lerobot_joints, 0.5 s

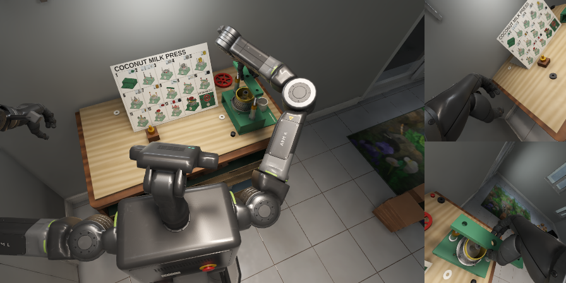R joints 127 34 -117 73 83 -106 107, 558 -338 264, 0 0 -100, 18 -98 0, 30, tips 14 23 124, 23 69 126, 6 69 125, -10 43 56, -22 42 51. L joints 121 81 -74 113 97 -95 24, 370 370 318, 0 0 -100, -98 18 0, 28, tips 15 -25 125, 24 -68 126, 6 -68 125, -10 -40 66, -22 -39 59. Torso joints 294. Base. Camera -194 -41 977, 54 -11 -83, -19 -98 1
{"right_j1.pos": 126.6, "right_j2.pos": 33.6, "right_j3.pos": -116.7, "right_j4.pos": 72.6, "right_j5.pos": 83.4, "right_j6.pos": -105.8, "right_j7.pos": 106.5, "right_grip.pos": 32, "right_thumb_x.pos": 14.5, "right_thumb_y.pos": 23.4, "right_thumb_z.pos": 124.4, "right_index_x.pos": 23.3, "right_index_y.pos": 68.7, "right_index_z.pos": 125.7, "right_middle_x.pos": 6.0, "right_middle_y.pos": 69.0, "right_middle_z.pos": 125.3, "right_ring_x.pos": -9.9, "right_ring_y.pos": 42.9, "right_ring_z.pos": 55.7, "right_little_x.pos": -21.8, "right_little_y.pos": 41.7, "right_little_z.pos": 51.0, "left_j1.pos": 121.1, "left_j2.pos": 81.1, "left_j3.pos": -74.1, "left_j4.pos": 112.8, "left_j5.pos": 97.5, "left_j6.pos": -94.7, "left_j7.pos": 24.3, "left_grip.pos": 29, "left_thumb_x.pos": 15.1, "left_thumb_y.pos": -25.2, "left_thumb_z.pos": 124.7, "left_index_x.pos": 23.5, "left_index_y.pos": -68.2, "left_index_z.pos": 125.8, "left_middle_x.pos": 6.2, "left_middle_y.pos": -68.2, "left_middle_z.pos": 125.1, "left_ring_x.pos": -9.9, "left_ring_y.pos": -40.0, "left_ring_z.pos": 65.8, "left_little_x.pos": -21.6, "left_little_y.pos": -39.5, "left_little_z.pos": 59.1, "t1.pos": 293.8, "forward.pos": 0.0, "left.pos": 0.0, "turn_left.pos": 0.0}

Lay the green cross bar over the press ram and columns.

{"right_j1.pos": 125.3, "right_j2.pos": 33.7, "right_j3.pos": -117.2, "right_j4.pos": 72.3, "right_j5.pos": 82.6, "right_j6.pos": -104.0, "right_j7.pos": 106.9, "right_grip.pos": 17, "right_thumb_x.pos": 17.7, "right_thumb_y.pos": 49.1, "right_thumb_z.pos": 116.8, "right_index_x.pos": 21.7, "right_index_y.pos": 54.7, "right_index_z.pos": 121.9, "right_middle_x.pos": 5.6, "right_middle_y.pos": 57.1, "right_middle_z.pos": 120.9, "right_ring_x.pos": -10.2, "right_ring_y.pos": 42.3, "right_ring_z.pos": 55.8, "right_little_x.pos": -21.3, "right_little_y.pos": 41.3, "right_little_z.pos": 51.0, "left_j1.pos": 121.2, "left_j2.pos": 81.1, "left_j3.pos": -74.0, "left_j4.pos": 112.7, "left_j5.pos": 97.6, "left_j6.pos": -94.9, "left_j7.pos": 24.3, "left_grip.pos": 30, "left_thumb_x.pos": 15.1, "left_thumb_y.pos": -25.4, "left_thumb_z.pos": 124.7, "left_index_x.pos": 23.5, "left_index_y.pos": -68.1, "left_index_z.pos": 125.8, "left_middle_x.pos": 6.1, "left_middle_y.pos": -68.3, "left_middle_z.pos": 125.0, "left_ring_x.pos": -10.0, "left_ring_y.pos": -40.0, "left_ring_z.pos": 65.4, "left_little_x.pos": -21.1, "left_little_y.pos": -39.7, "left_little_z.pos": 58.4, "t1.pos": 293.3, "forward.pos": 0.0, "left.pos": -0.1, "turn_left.pos": 0.0}
